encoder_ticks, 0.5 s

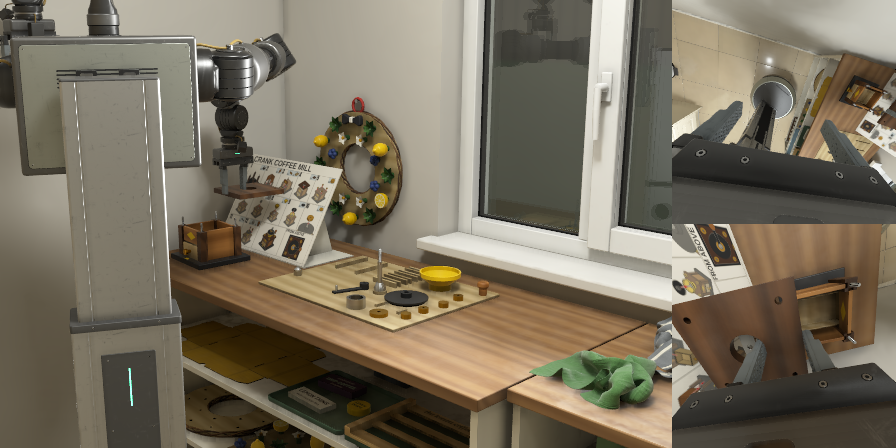R joints 97 30 -125 70 -62 16 110, 614 -348 204, -1 0 -100, -38 92 1, 50. L joints 147 24 -109 118 -70 48 -149, 399 164 563, 0 0 -100, 47 -88 0, 110. Torso joints 876. Base. Camera -1807 42 666, 94 -27 -23, -28 -96 -1
3150,2388,624,2848,1344,2234,3301,50,3716,2324,807,3388,1247,2593,352,110,876,0,0,2048

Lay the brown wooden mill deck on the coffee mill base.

3101,2354,626,2782,1367,2230,3290,40,3715,2325,807,3389,1247,2593,351,110,876,0,0,2048
